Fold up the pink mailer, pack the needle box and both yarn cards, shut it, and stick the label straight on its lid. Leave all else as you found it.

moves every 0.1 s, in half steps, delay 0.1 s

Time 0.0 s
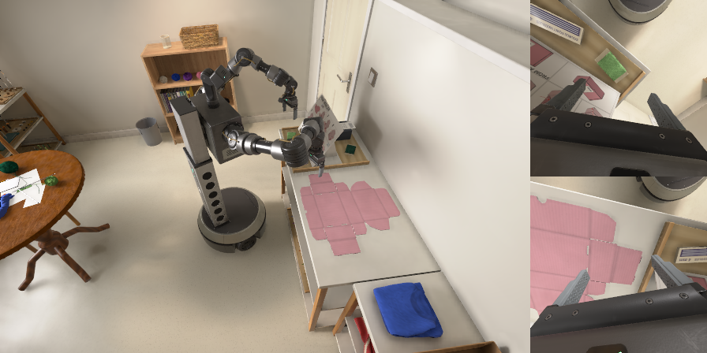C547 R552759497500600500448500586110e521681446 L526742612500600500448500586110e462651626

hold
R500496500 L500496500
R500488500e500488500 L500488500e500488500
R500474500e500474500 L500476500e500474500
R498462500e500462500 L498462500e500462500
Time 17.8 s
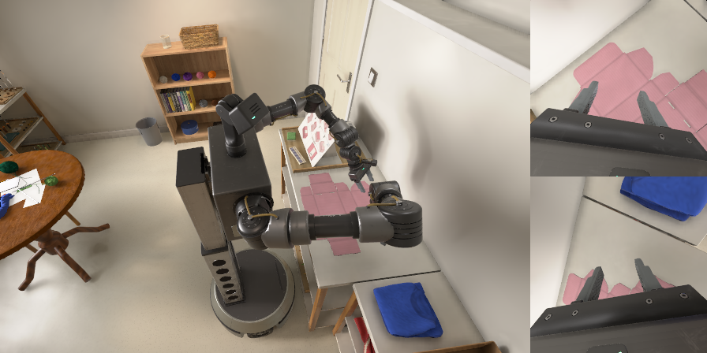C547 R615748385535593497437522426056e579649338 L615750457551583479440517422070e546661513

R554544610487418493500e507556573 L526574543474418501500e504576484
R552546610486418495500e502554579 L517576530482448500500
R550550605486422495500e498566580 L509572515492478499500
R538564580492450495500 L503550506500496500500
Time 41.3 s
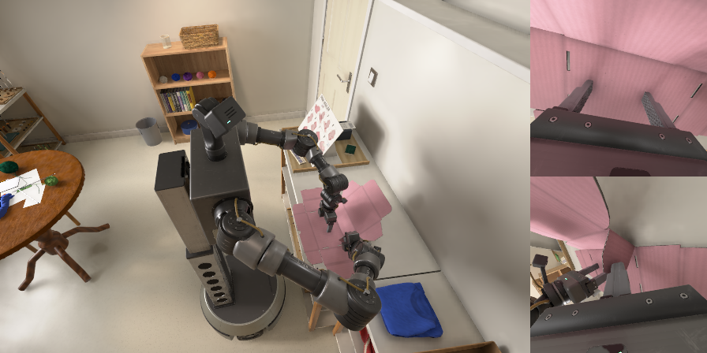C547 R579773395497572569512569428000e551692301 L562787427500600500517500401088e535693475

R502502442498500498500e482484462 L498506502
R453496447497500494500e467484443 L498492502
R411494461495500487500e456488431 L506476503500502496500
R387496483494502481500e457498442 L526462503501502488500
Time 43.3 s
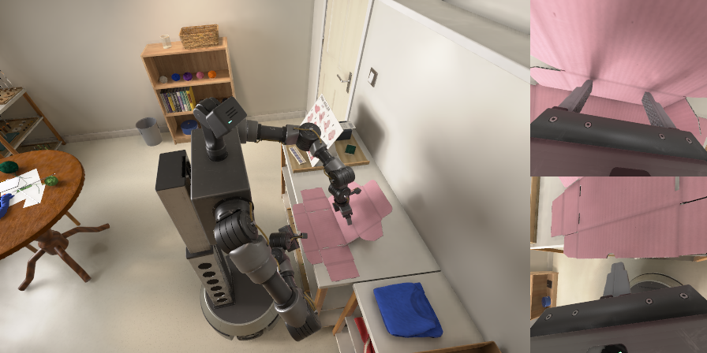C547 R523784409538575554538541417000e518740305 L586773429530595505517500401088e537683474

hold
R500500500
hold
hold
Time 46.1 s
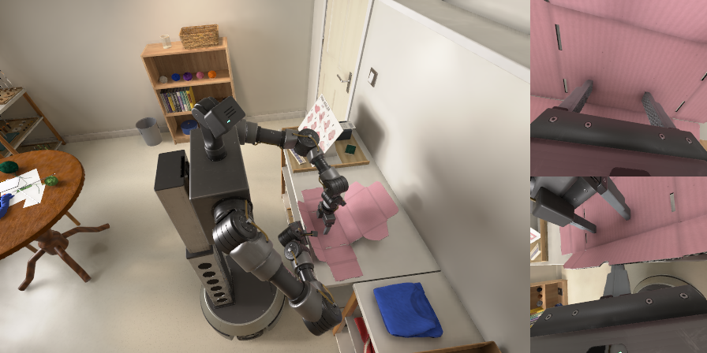C547 R534778410538574555527548416000e533727306 L557787424490600498517500401088e536689471

R550486501507514509500
R552488503503512506500
R554494503501510506500e537462514
R554498503502508504500e527468509
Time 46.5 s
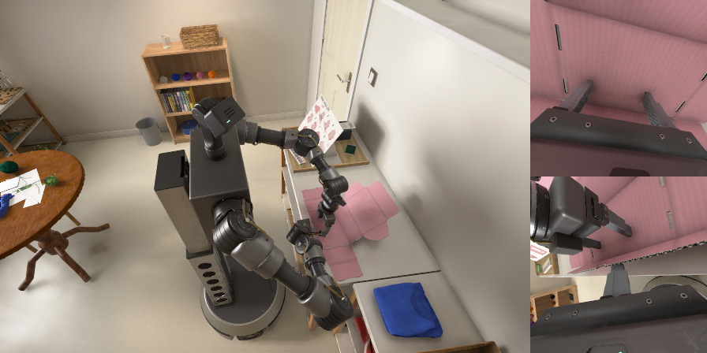C547 R543774411538574555517553417000e540720307 L557787424490600498517500401088e536689471

R548504507502504502500e518480506
R538508506
R510502501498500500500
R480492496496496496500
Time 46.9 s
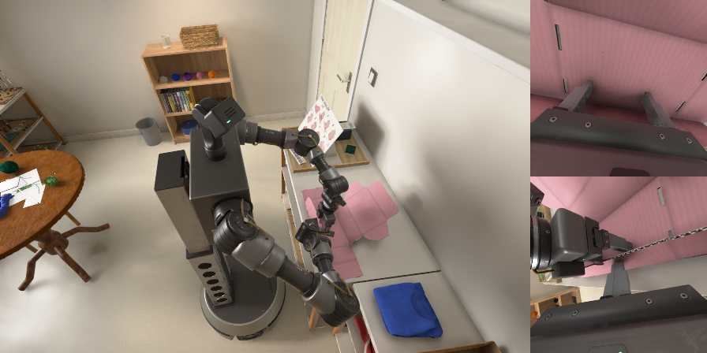C547 R550775412538574555514555417000e544715309 L557787424490600498517500401088e536689471

R460488494495492493500
R448492495495490493500
R436498494495492493500
R433504483496494498500
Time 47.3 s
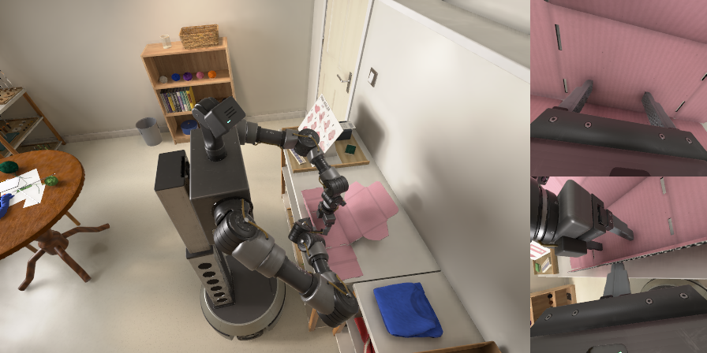C547 R541773411538574555521551417000e543716309 L557787424490600498517500401088e536689471

R459514446501494508500
R493526405508492521500e451458379
R513532383511492527500e451426363
R522532380513492529500e451416379
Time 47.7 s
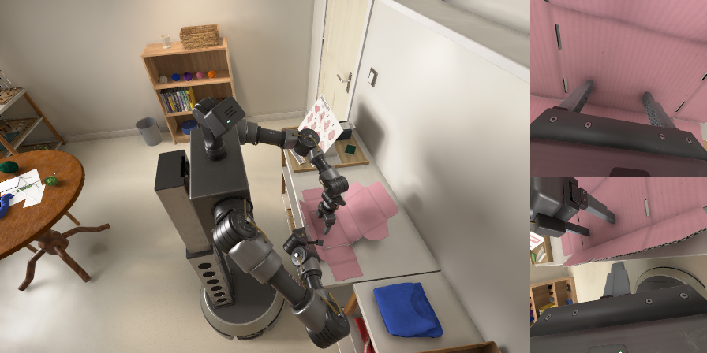C547 R535777397529576558521554419000e535718296 L557787424490600498517500401088e536689471

R533528385511492529500
R540524393509492527500
R529516430506496519500
R513506473
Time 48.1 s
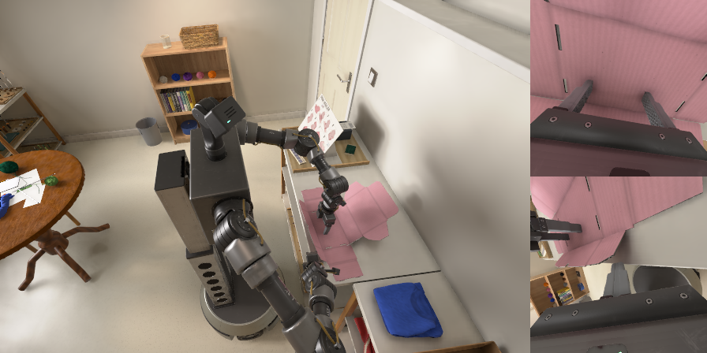C547 R541782375512575565513564424000e526702275 L557787424490600498517500401088e536689471

R502502498
hold
hold
hold
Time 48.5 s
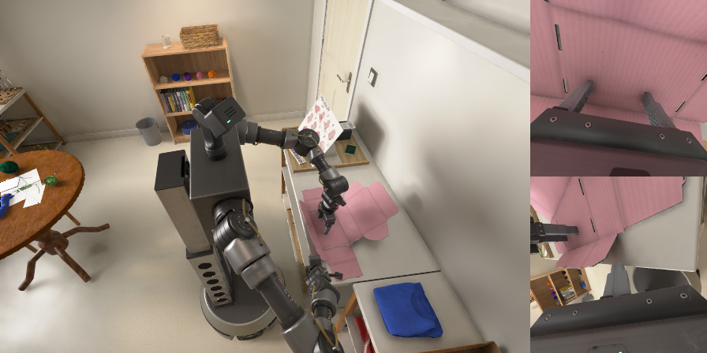C547 R541782373510575565512564424000e524700273 L557787424490600498517500401088e536689471

hold
R504502502
hold
hold
hold
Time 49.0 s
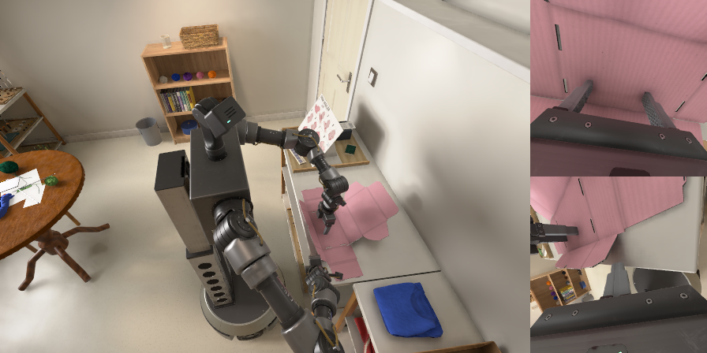C547 R541782373510575565512564424000e524700273 L557787424490600498517500401088e536689471

R527496517500496500500 L498512502
R549490531500494500500
R555480529500494500500
R544474518
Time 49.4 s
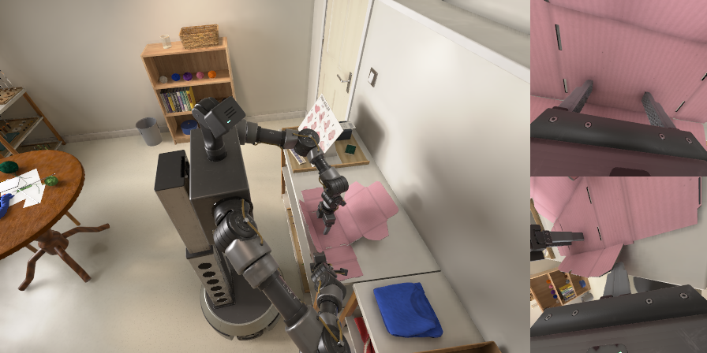C547 R548781377509575566515564425000e528700276 L557787424490600498517500401088e536689471

R536472520
R535470530
R534474543
R527482551
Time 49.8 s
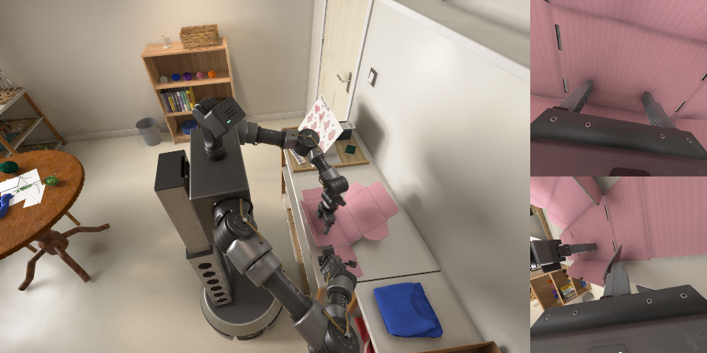C547 R555775382508575566515564425000e533698280 L557787424490600498517500401088e536689471

R515488550e534500540
R506492545
R498498542
R490502539
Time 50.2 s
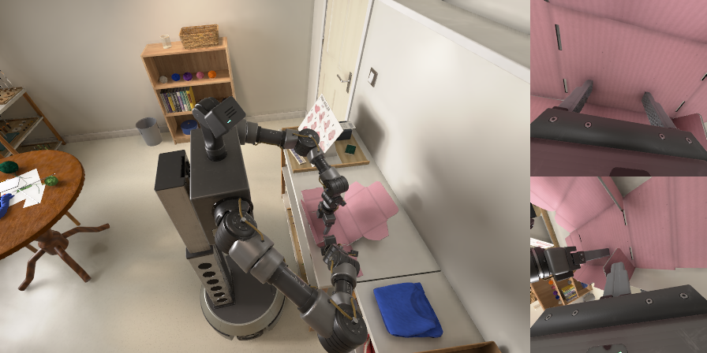C547 R558773392508575566515564425000e540698288 L557787424490600498517500401088e536689471

R484506537
R485508529
R500502500
R517494470
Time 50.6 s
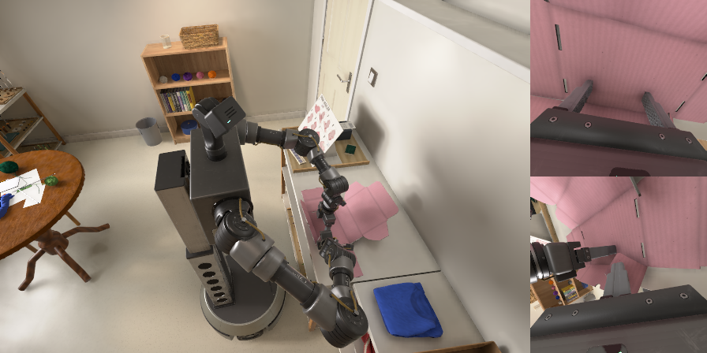C547 R555774398508575566515564425000e543702293 L557787424490600498517500401088e536689471

R519496452
R511502449
R508504442
R508504438498500500500 L498508502
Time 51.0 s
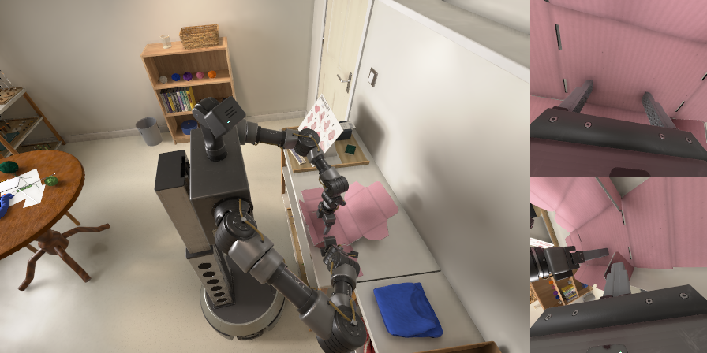C547 R558773388508575566515564425000e539699287 L557787424490600498517500401088e536689471

R516506439492498503500 L498496502
R524506442483496504500 L500482500500496502520
R527506446480496504500 L512474497494466497500
R526506444478496504500e516466504 L526478497488432495500
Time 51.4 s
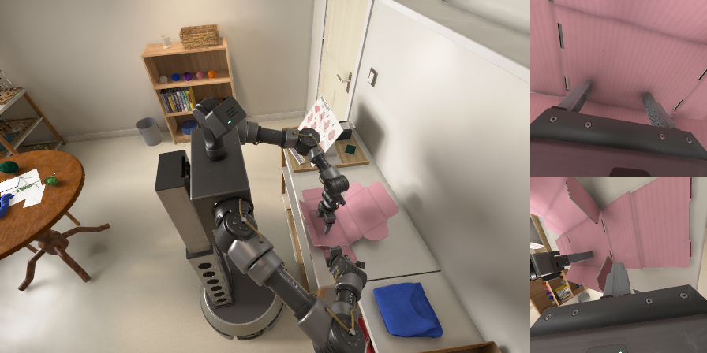C547 R561774376506580560515559421000e536695281 L557784424490599498521500402098e536688472

R526508444477496506500 L532482497486414495500
R527510444477496506500 L534484497484410494500
R526516444477496506500 L537484496484408494500
R525518446478494504500 L537484496484410494500
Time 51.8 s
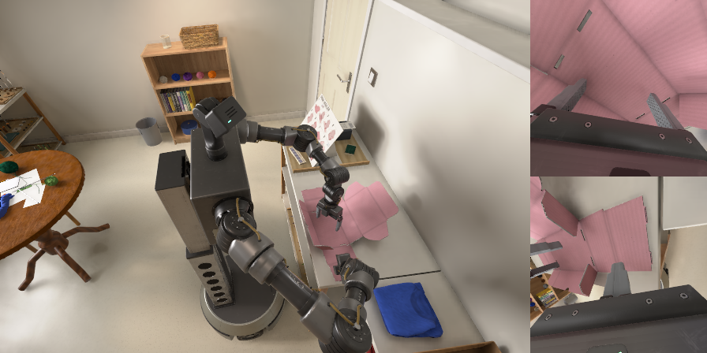C547 R567776364501588547516546413000e539689282 L564780423500599484573489432108e535691482

R525524448478494504500 L537486496484410494500
R523528452478496504500 L537488496486410495500
R518536460478496504500 L537494494486410495500
R515540467480496504500 L535500493486418495500e492524499
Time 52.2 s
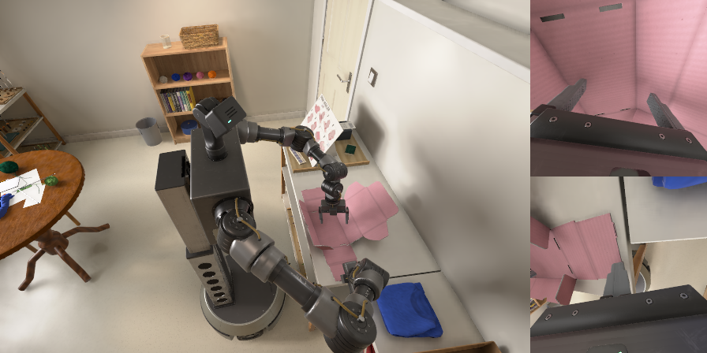C547 R572781354497594533518533407000e542687285 L572777422516596479598482492108e532697488

R508528481488498503500 L522502496490448495500
L508500497496478498500
R500502500498500500500
hold
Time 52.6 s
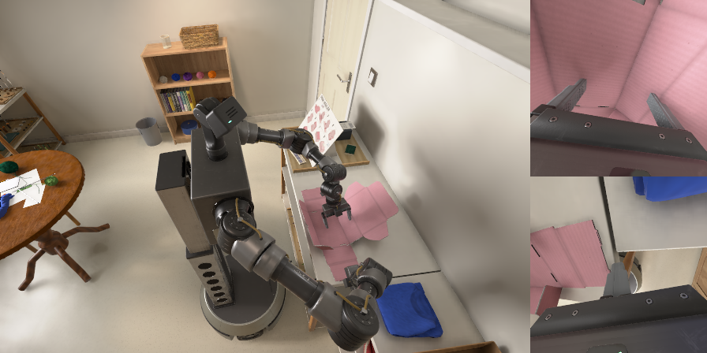C547 R573786350495596526519526405000e545688289 L576778421525595481595480524108e531700488

R500500500
hold
hold
R498498500
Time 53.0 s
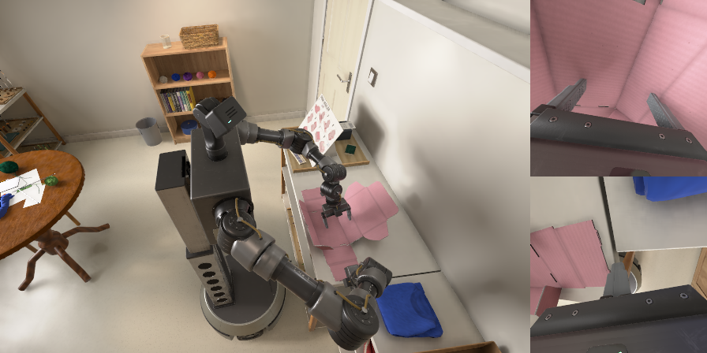C547 R573786350495597525519526405000e545688290 L576778421525595481595480524108e531700488

hold
hold
hold
L510506505498504516500
R498500500 L519512508495508530500
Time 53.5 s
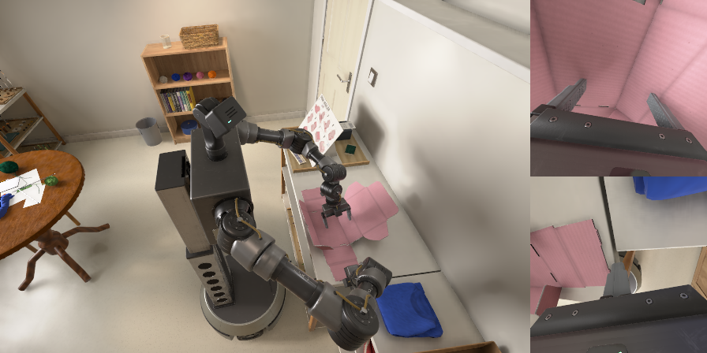C547 R573786350495597525519526405000e545688289 L576778421525595481595480524108e531700488

R498502502 L523514508492510537500
R495506508 L517514508493510535500
R494504520508500501500 L510506505494506522500
R491500527516500504500 L502500502
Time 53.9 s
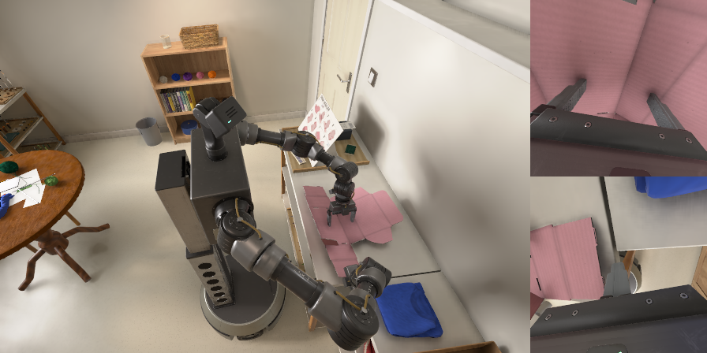C547 R573786351495597525519526405000e545689290 L579781423500597476598504518108e534696476

R492498525526500505500 L494498499504496484500
R496496520534500505500 L488494495507492467500
R497496510537500508500 L482486494507490467500
R499494506539500508500 L477478492504492476488
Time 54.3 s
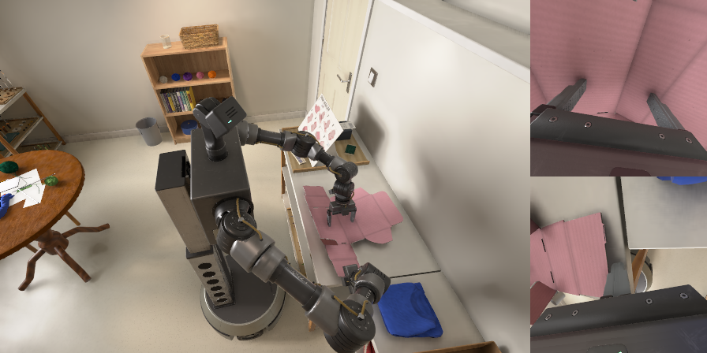C547 R571786356492591541518541411000e542691287 L579780423508597477598496519108e533698481

R500494502535500507500 L451498489500500500500
R500494502532500505500 L419528486496506524500
R500490504528500505500 L429546491494506525500
R501484506526500505500 L464550497497504514500
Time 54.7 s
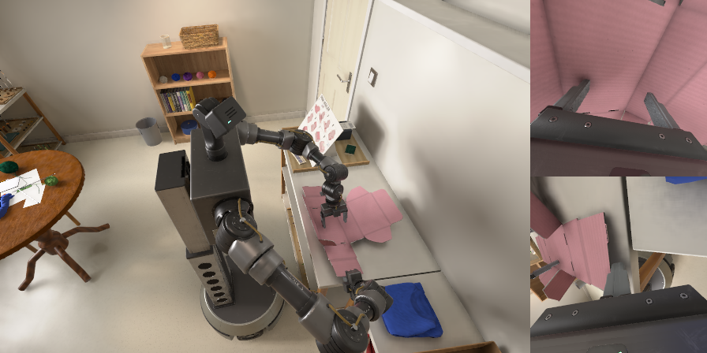C547 R571785357487577562515563424000e538695283 L569780421511597478598494520096e530702487

R502470516530500505500 L492536501
R504456524533500507500
R503448532529500507500 L500510500
R504442543522500504500
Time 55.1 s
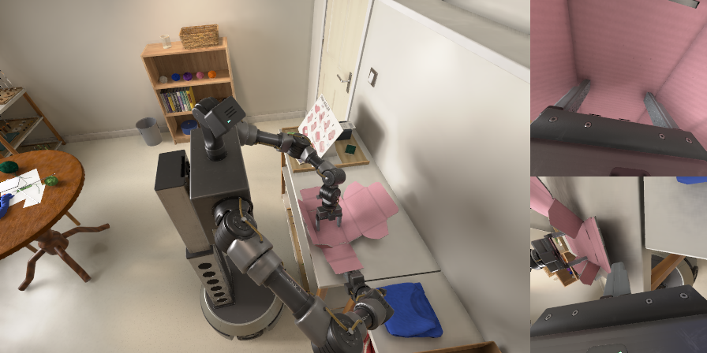C547 R571779359485562577512578439000e535697281 L564786420505597476598500519096e529706486

R501434556514500503500
R500428566506500501500e510478501
R496432578
R494442586
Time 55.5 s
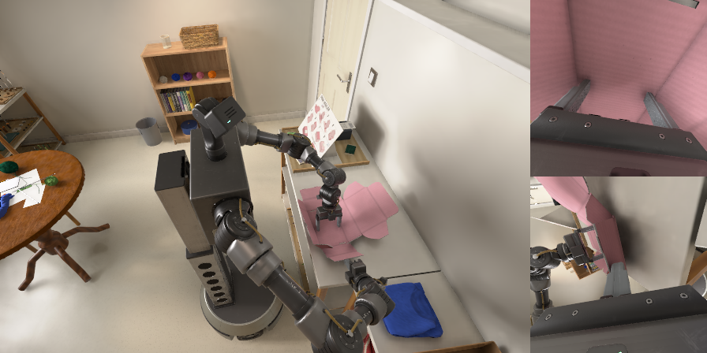C547 R571766370483553583511585448000e536695281 L564786420505597477598500519096e529706486

R492460584
R495474576
R497486554
R499494530
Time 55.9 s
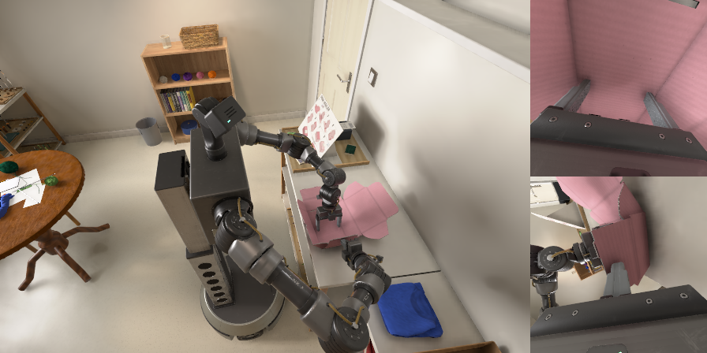C547 R570757387483553583511585448000e540694286 L564786420505597476598500519096e529706486

R505502490
R511510453
R515510433492500499500 L498496500
R515504433482500496500 L494478499500500500460
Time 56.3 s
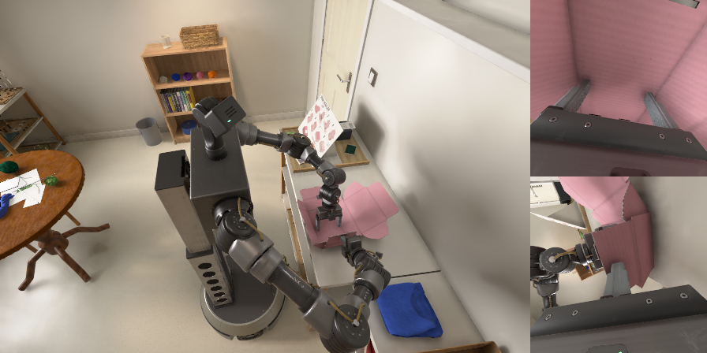C547 R570756386484553583511585448000e540694286 L564786420505597476598500519096e529706486

R507470465476500496500 L493458527497514492460e499478550
R496434502478500496500 L493448570494534477460e486470603
R485430547468500495500 L492446600493554465460
R476456580453500491540 L494448606490568457460
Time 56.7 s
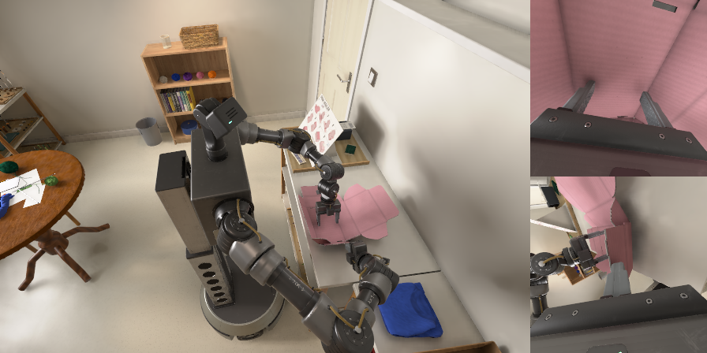C547 R572751378485564575513577437000e540687282 L563779426508596474599493508073e528702496

R475484596443498490540e592446626 L498460604490576455460
R475500596441498488540e597442664 L504474607491578453460
R475516590441500488540e582446687 L510490605489576451467
R476530584441500488540e564450711 L512504606489576451500
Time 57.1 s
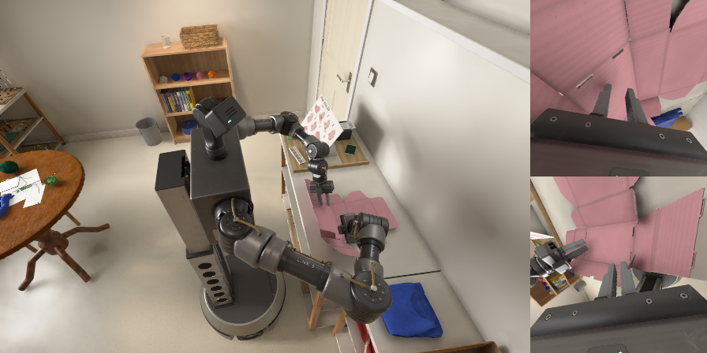C547 R567746396490588547517548414016e556676305 L563771448522589460584462460019e515697526

R480558564441500488540e538462713 L520516602489576451500
R486586541445500489540e513476698 L535522598489576451500
R494606520461500490529 L557534578492562461500
R499610508482500494500e492548582 L580542550497540474500
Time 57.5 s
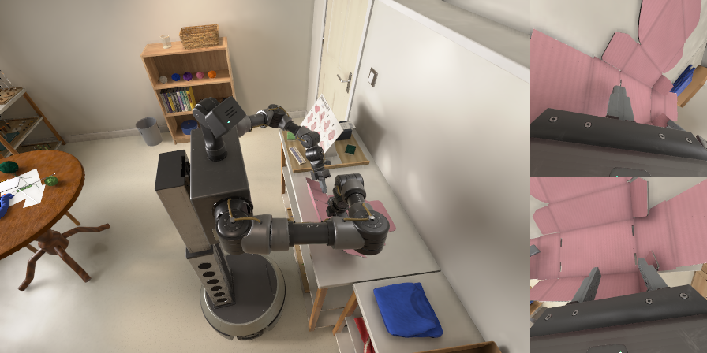C547 R563757409498600508519508402074e565668346 L567773469524577441535436431000e501697540

R498614502e491574533 L584550504499518488500
R498612502e488584519 L578550467
R496590504e487572511 L550536463
R496558504 L520516480
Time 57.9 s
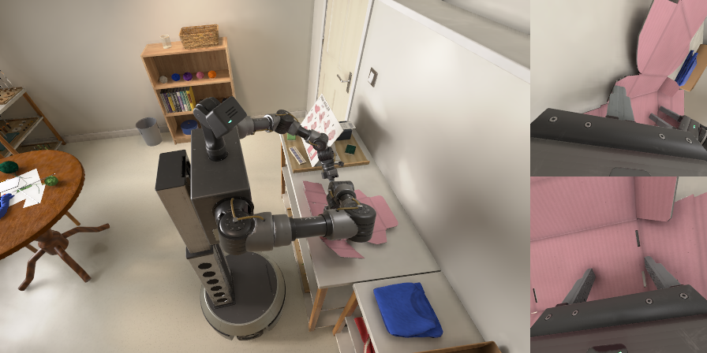C547 R563780411500600500519500402088e563681358 L583783473521573434514431428000e512700527

R498528502 L503504494
hold
L500504496500500500500
hold
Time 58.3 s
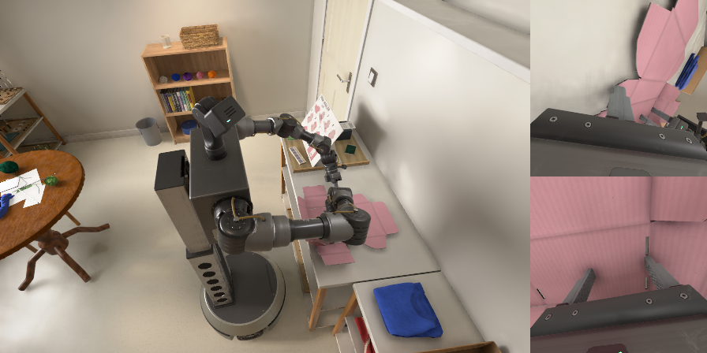C547 R563787411501600500519500402088e562687359 L585784471522573435514432428000e515701523

hold
hold
L503486492525500494524
L501472488550498487540
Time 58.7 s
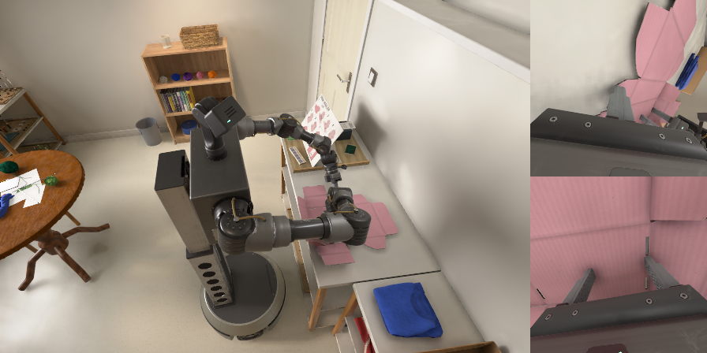C547 R563787411501600500519500402088e562687359 L585785471522573435514432428000e515702523

L499472486562496482540
L493490491564496480540
L497502490558498482531
L503512492548498487500
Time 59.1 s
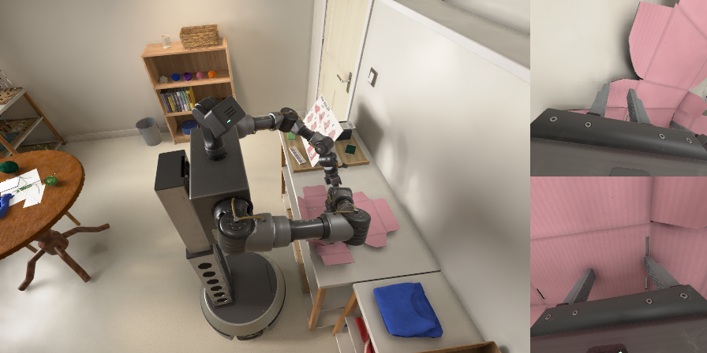C547 R563787411501600500519500402088e562687359 L585781468532589468510463407039e517693524

L505522492527498493500
L503528492
L502524496502500500500
L502514496
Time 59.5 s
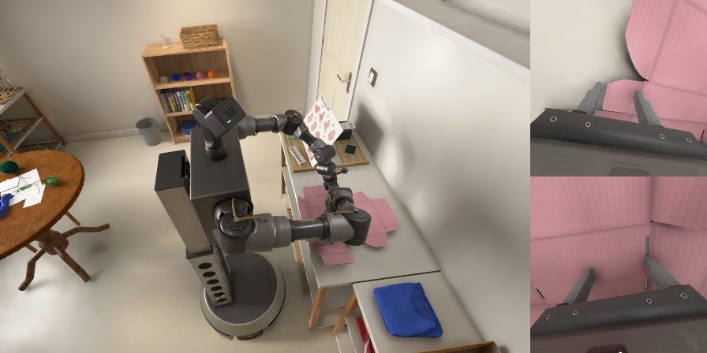C547 R563787411500600500519500402088e562687359 L585784467538592488509484402056e522694517

L503508494
L503508490
L503508486
L504508482
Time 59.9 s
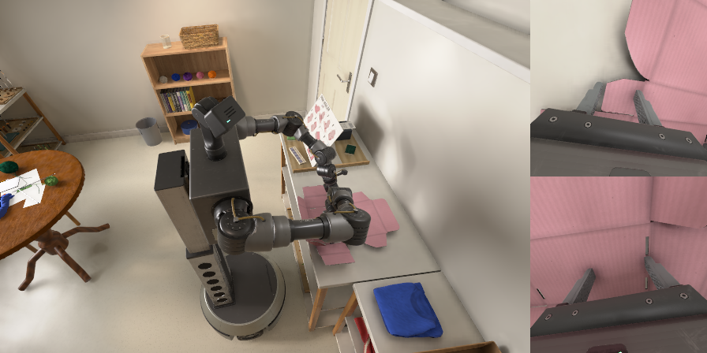C547 R563787411501600500519500402088e562687359 L585785466538592490509485401056e522694516

L502508478
L502506478
L504502484
L503498486
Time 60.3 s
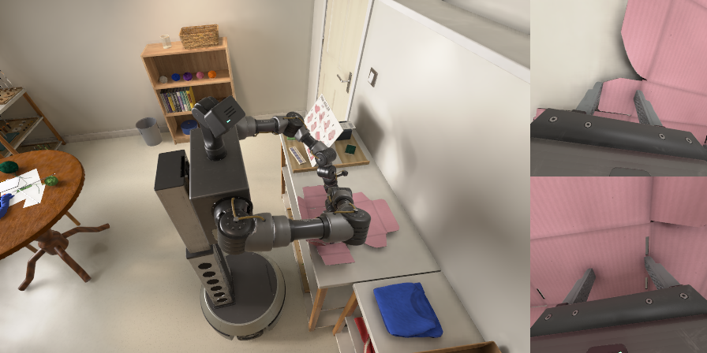C547 R563787411501600500519500402088e562687359 L585785465538592491509487401058e523694514

L504492484
L501486486492500499500e499490508
L499480486486500499500
L499478488482500500500
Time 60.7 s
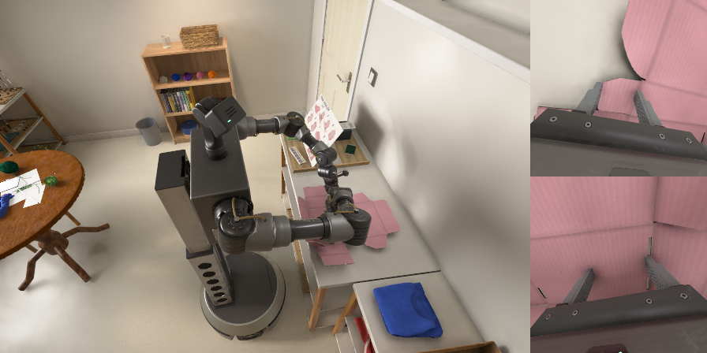C547 R563787411500600500519500402088e562687359 L586784464539592490509485402057e524693515

L501472486480502500500
L502470484478502498500
L504466480474500497500
L504466478470500497500
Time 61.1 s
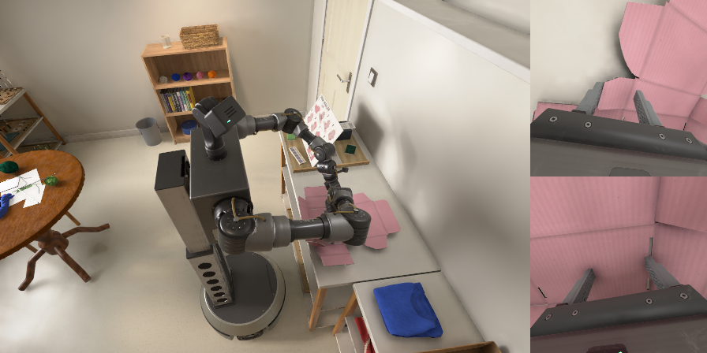C547 R563787411500600500519500402088e562687359 L585779462539589479509473404057e521692520

L505468474468502497500
R500510500 L502474478470502497500
L501484486480500498500
hold
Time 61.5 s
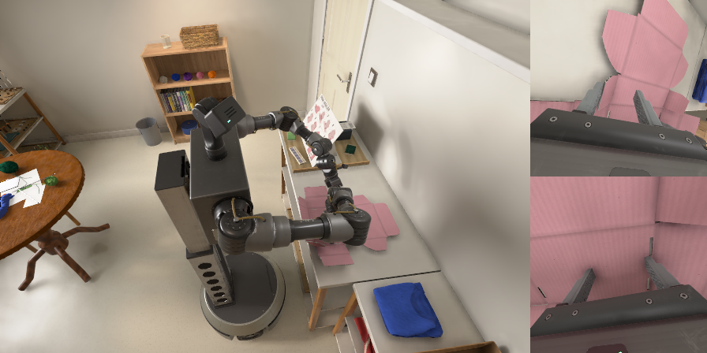C547 R563787411500600500519500402088e562687359 L586772458541583461508455411056e516693526

hold
hold
hold
L502502500
L504504500
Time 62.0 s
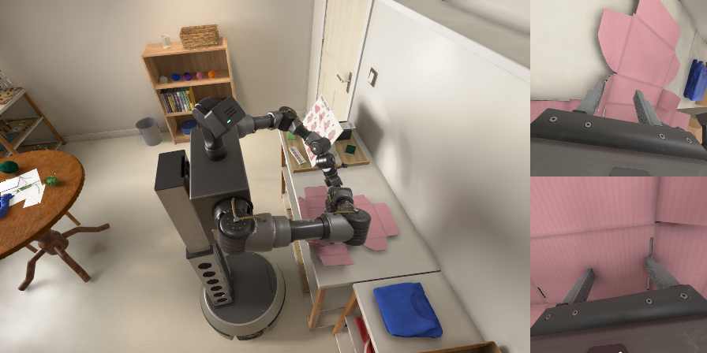C547 R563787411500600500519500402088e562687359 L586771457542581459508452413056e515694527

hold
hold
hold
L502500496477508508500
L503496492454516514500
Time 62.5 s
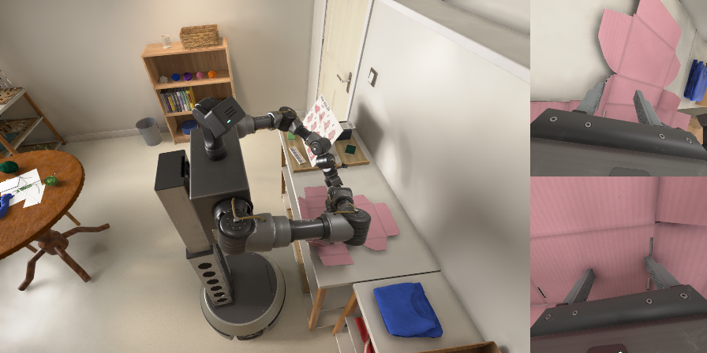C547 R563787411500600500519500402088e562687359 L586772458541581459508452413056e515694527

L505492488456520516500
L504488478470518515500
L505490466485516515500
L504496462495514514500
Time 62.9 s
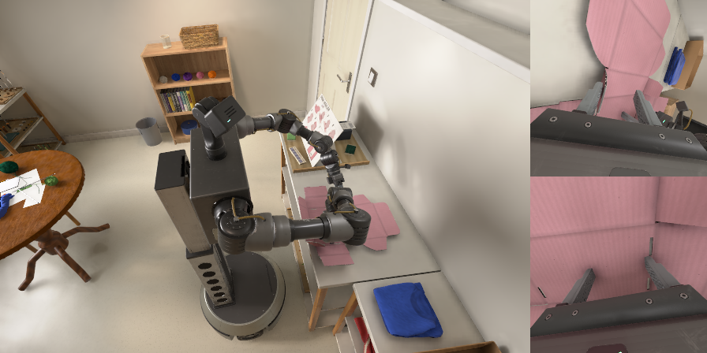C547 R563787411500600500519500402088e562687359 L586770455527570434504431428056e515697526

L504502460499508508500
L504508460
L504512462
L505516464
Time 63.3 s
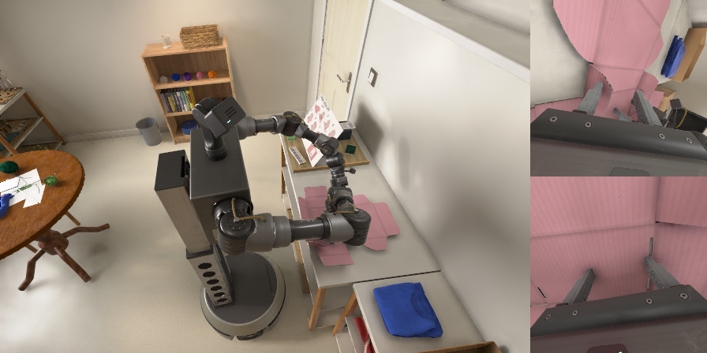C547 R563787411500600500519500402088e562687359 L587769448518570431504429429056e520696518

L505520464
L505522472
L500504498
L499482530
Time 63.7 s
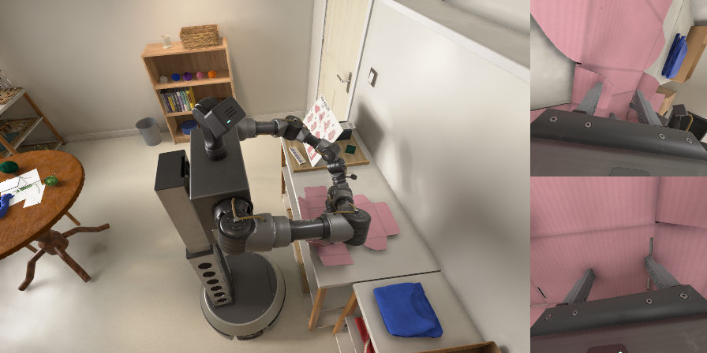C547 R563787411500600500519500402088e562687359 L588773440518570431504429429056e522699513

L497476550
L496484558
L498494562
L495498568
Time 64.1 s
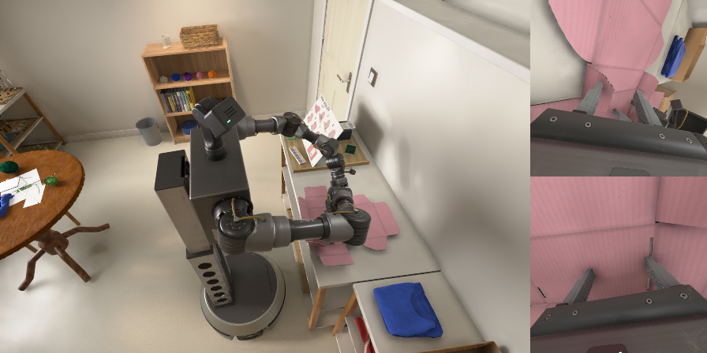C547 R563787411500600500519500402088e562687359 L587770448519570431504429429056e520696519

L474498580502500500500
L451496590504498500460
L424504579504498498460e429488586
L406516557502498498460e422496581
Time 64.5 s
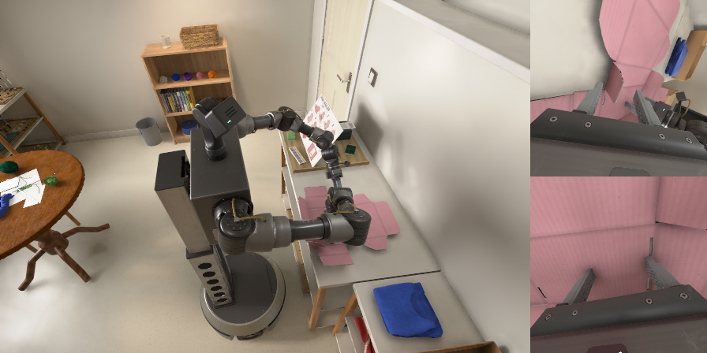C547 R563787411500600500519500402088e562687359 L581769464519571432505430428056e513694530

L396524538502498498460
L393526530504498498461
L391528522
L390530515504498500500
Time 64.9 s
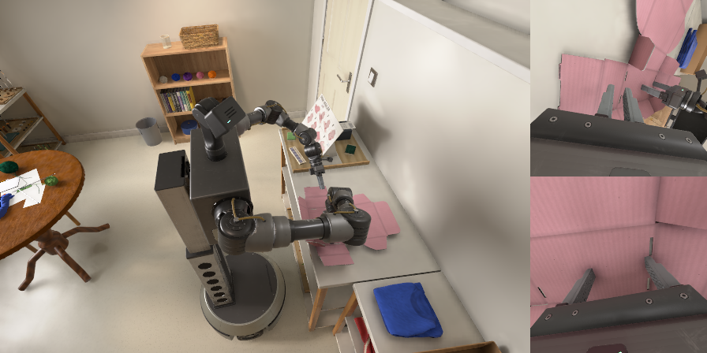C547 R563787411500600500519500402088e562687359 L561773474522573435505432426010e496694546

L391534502504498498500
L399536486
L421538464502500498500
L447536451504498498500
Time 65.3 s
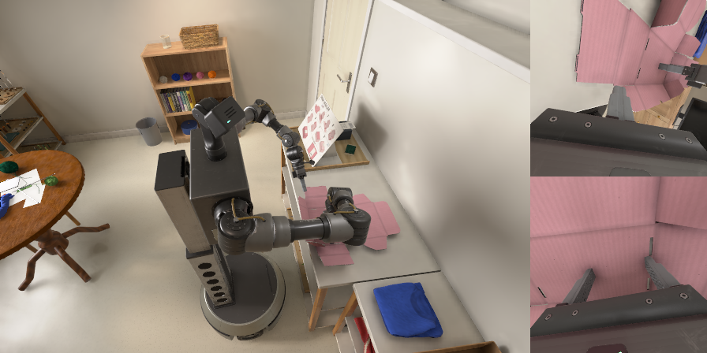C547 R563787411500600500519500402088e562687359 L538779474523574437505434425000e480697553

L472526457
L488514477
L497506492
hold
